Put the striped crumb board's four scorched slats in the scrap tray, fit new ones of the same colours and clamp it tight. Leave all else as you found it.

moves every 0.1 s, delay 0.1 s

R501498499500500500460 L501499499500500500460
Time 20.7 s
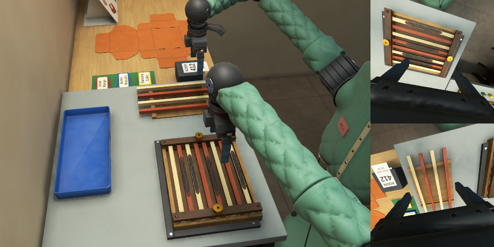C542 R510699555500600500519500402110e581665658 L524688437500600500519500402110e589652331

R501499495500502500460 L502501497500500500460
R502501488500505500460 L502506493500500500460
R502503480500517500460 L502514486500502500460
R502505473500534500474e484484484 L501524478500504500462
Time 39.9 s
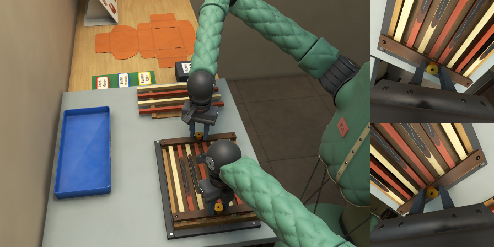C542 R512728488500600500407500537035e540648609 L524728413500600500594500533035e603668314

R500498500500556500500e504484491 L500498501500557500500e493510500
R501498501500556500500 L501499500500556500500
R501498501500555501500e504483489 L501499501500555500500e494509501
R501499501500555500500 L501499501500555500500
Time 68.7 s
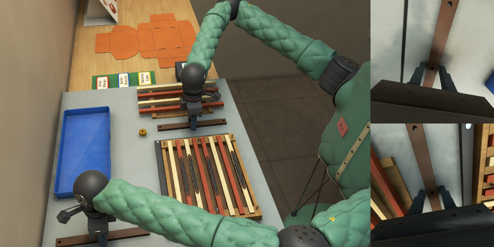C542 R506740516500600500516500401040e548676635 L443740397500600500483500598040e562675350

R501494500 L501495500
R501487499 L501488500
R502475498 L501477499
R503461497500502500500e499486494 L502467499
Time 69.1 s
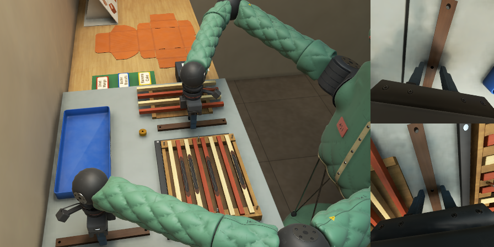C542 R506737516500600500516500401040e549676635 L443737397500600500483500598040e562674350

R508455488500510500500e496479488 L502465500
R517461474500523500500e489476478 L501473500
R523475461500531500479e483476470 L501486499
R526488454500534500500e479478463
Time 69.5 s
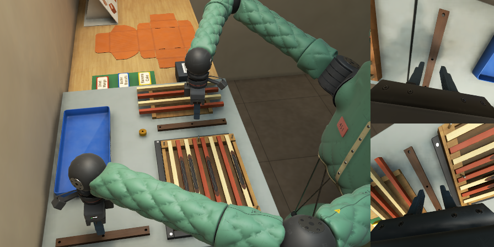C542 R511720509500600500493500400040e548666631 L444725397500600500483500598040e563669351

R529495451500535500500e478479459
R530498452500536500500e479479456
R530499453500535500500e481479455
R530499452500535500500e482478452
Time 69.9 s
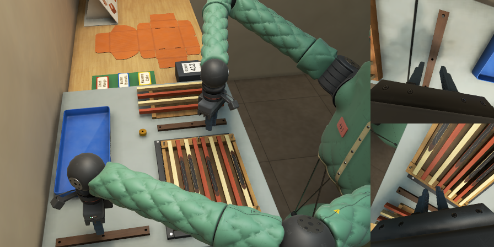C542 R523719488500600500442500418019e540655615 L443725397500600500483500598040e562669351

R529499453499535500500e485478451
R530499452499536500500e487478448
R528502454499533500500e489481448
R526506457499529500500e491484449 L501498500
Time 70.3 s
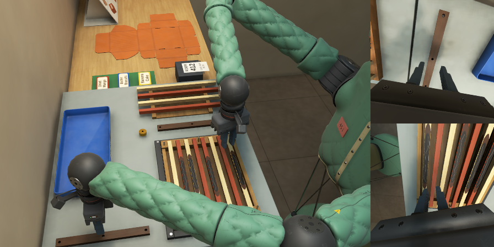C542 R537720464500600500407500464019e534640587 L443725397500600500483500598040e562668351

R520511468500521500500
R512513483500511500500
R505510495499504500500
hold
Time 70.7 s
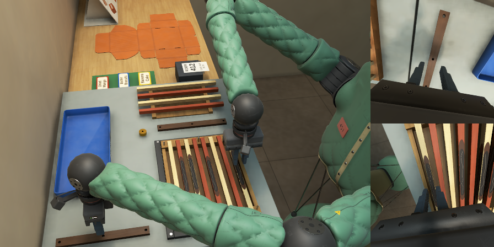C542 R543725455500600501401500483019e533637576 L443725397500600500483500598040e562668351

hold
hold
R501499500
hold
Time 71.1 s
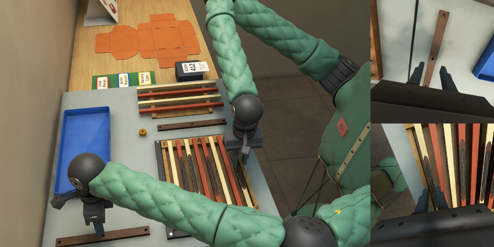C542 R543725455500600500401500483019e532638576 L443725397500600500483500598040e563668351

hold
hold
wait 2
R501505501
R500511501
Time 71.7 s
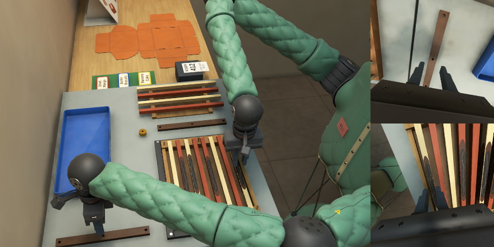C542 R543725455500600500401500483019e532638576 L443725397500600500483500598040e563668351

R500516501
R501517501500501500500
R501514501
R501509501
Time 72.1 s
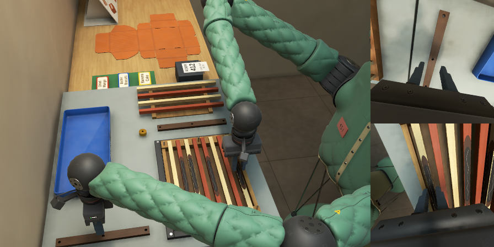C542 R543733455500600500401500484019e530642574 L443725397500600500483500598040e562668351

R502504501
Re498503498
R501499501
hold
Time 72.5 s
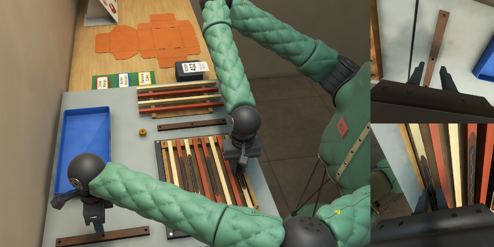C542 R543735455500600500401500484019e530642574 L443725397500600500483500598040e563668351

hold
hold
R501499501500500500488
hold
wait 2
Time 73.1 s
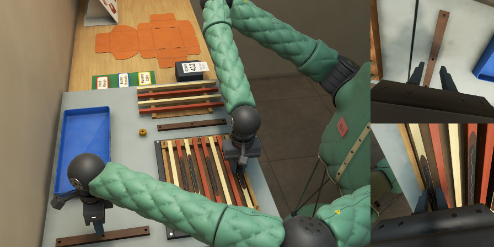C542 R543735455500600500401500484017e529642574 L443725397500600500483500598040e563668351

hold
hold
R501496501
R501492501
R501484501
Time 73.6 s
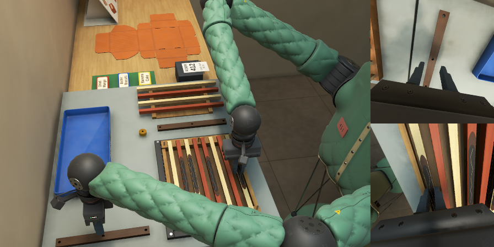C542 R543734455500600500401500484013e530641574 L443725397500600500483500598040e563668351

R501475501
R494466502e506493507
R481460504e507493511
R465466507e502502514
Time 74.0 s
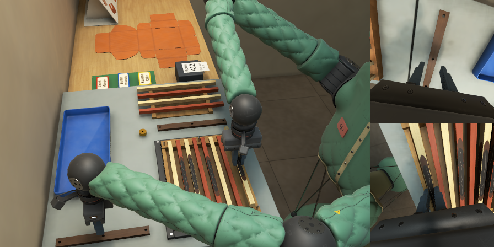C542 R541723455500600500401500484013e532638576 L443725397500600500483500598040e563668351

R450481510e496512512
R441493512e493517510
R438498512e492519507
R439499512e491518502
